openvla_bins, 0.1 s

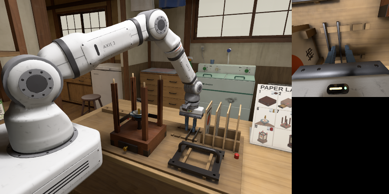R 230 164 916, 1 95 30, -87 -13 47, 26. Base. Camera 482, -2 -95 -30

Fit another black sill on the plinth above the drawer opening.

128 129 128 128 128 128 59 128 128 128
